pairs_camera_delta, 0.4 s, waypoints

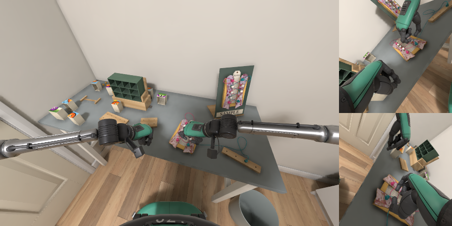R 94 133 546, 1 60 80, -88 -37 29, 8, tips 17 31 106, 18 64 108, 7 43 74, -10 41 66, -22 39 59. L -101 138 515, 0 70 72, -60 57 -56, 0, tips 9 -47 121, 21 -48 124, 6 -44 69, -10 -41 61, -21 -40 55. Base. Head 0 41. Camera 538, 0 -69 -72

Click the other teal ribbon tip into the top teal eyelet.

R: position x=+63 y=+0 z=-26 rotation rx=+0.1 ry=+4.7 rz=+4.9 grip=-1 thumb thumb_x=+0 thumb_y=-1 thumb_z=+0 index index_x=+0 index_y=+0 index_z=+0 middle middle_x=+0 middle_y=+0 middle_z=+0 ring ring_x=+0 ring_y=+0 ring_z=+0 little little_x=+0 little_y=+0 little_z=-1 | L: position x=+0 y=+0 z=+0 grip=+1 thumb thumb_x=+2 thumb_y=+1 thumb_z=+0 index index_x=+0 index_y=-1 index_z=+0 middle middle_x=+0 middle_y=+0 middle_z=+0 ring ring_x=+0 ring_y=+0 ring_z=+0 little little_x=+1 little_y=-1 little_z=+0 | base forward=+0 left=+0 turn_left=+0.0
